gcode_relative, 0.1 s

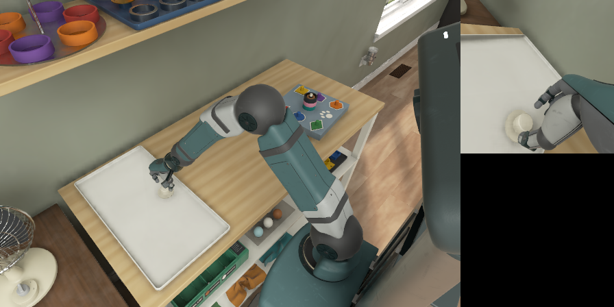R 630 58 53, 0 0 -100, 100 7 0, 31, tips 15 15 125, 15 78 126, 6 44 74. Base. Camera 16 422 898, 45 -53 -72, -78 -63 -2

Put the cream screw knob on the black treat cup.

G91 G1 X-0.1 Y0.4 Z-7.0 A0.0 B0.0 C0.0 S26.0
M100 (thumb) 0.1 2.0 0.0
M100 (index) 0.0 -4.4 0.0
